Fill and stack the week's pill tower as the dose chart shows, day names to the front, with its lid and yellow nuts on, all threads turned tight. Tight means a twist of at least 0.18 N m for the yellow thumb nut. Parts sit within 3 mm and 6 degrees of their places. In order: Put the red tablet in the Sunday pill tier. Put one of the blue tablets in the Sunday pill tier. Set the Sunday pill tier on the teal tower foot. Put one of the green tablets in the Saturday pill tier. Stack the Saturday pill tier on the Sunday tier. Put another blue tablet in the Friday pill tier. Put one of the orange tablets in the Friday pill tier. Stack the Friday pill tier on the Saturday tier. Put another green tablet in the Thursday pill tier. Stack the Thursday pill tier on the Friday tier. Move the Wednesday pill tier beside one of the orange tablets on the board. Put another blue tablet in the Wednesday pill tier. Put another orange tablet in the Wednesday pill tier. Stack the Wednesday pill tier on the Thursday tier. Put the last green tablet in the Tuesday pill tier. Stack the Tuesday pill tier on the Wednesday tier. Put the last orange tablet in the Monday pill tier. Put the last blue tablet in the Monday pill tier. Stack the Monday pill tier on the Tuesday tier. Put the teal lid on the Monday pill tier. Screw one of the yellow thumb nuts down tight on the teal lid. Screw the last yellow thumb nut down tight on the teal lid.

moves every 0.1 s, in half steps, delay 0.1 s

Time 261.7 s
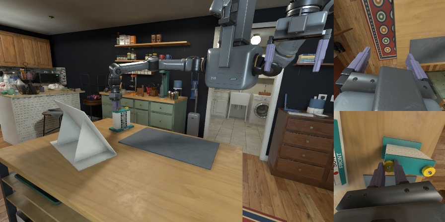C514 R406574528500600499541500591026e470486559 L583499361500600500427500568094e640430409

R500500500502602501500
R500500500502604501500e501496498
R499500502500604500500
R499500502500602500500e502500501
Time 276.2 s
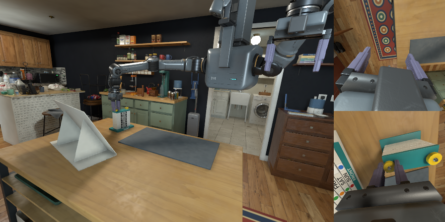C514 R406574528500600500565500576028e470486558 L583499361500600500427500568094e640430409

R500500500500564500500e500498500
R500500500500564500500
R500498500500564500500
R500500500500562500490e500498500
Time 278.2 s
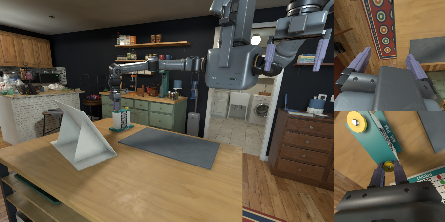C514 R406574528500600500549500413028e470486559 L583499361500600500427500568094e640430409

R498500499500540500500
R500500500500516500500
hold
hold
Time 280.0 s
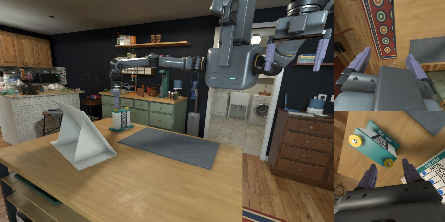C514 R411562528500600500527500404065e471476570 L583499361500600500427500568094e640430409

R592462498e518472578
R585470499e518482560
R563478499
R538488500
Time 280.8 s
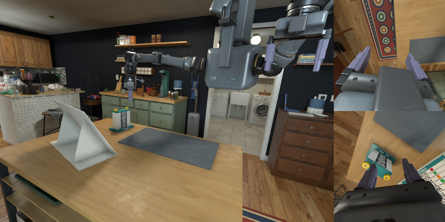C514 R433553528500600500527500404065e475472585 L583499361500600500427500568094e640430409

hold
hold
hold
hold
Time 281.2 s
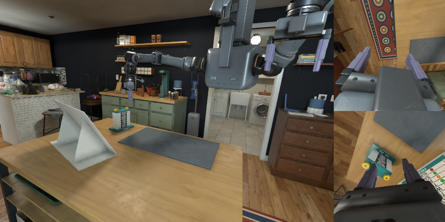C514 R433553528500600500527500404065e475472585 L583499361500600500427500568094e640430409

hold
hold
hold
hold
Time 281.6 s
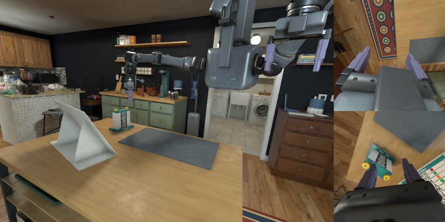C514 R433553528500600500527500404065e475472585 L583499361500600500427500568094e640430409

done
